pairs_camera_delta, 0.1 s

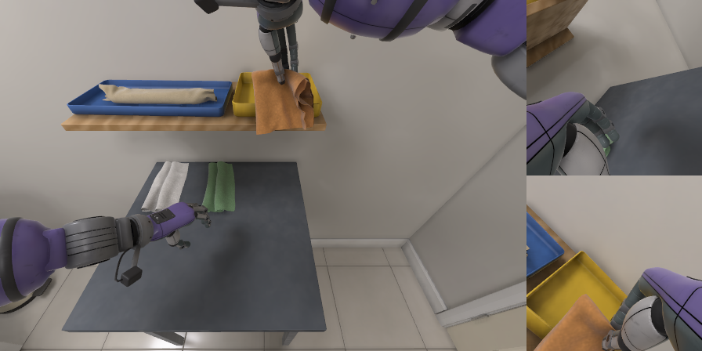R 34 -202 402, 23 57 79, 0 -81 59, 0, tips 14 38 126, 17 52 126, 4 50 126, -13 47 122. L -172 148 520, 17 55 82, -62 70 -35, 51, tips 15 -14 124, 21 -79 125, 4 -79 125, -12 -80 122. Base. Head 0 45. Camera 559, 0 -71 -70

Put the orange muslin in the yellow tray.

R: position x=+0 y=-9 z=+16 rotation rx=-1.5 ry=+0.0 rz=+0.0 thumb thumb_x=+4 thumb_y=+29 thumb_z=-11 index index_x=+3 index_y=-18 index_z=-7 middle middle_x=+1 middle_y=-7 middle_z=-4 ring ring_x=+0 ring_y=+1 ring_z=-1 | L: position x=+0 y=+0 z=+0 grip=+1 thumb thumb_x=+0 thumb_y=+0 thumb_z=+0 index index_x=+0 index_y=+0 index_z=+0 middle middle_x=+0 middle_y=+0 middle_z=+0 ring ring_x=+0 ring_y=+0 ring_z=+0 | base forward=+0 left=+0 turn_left=+0.0
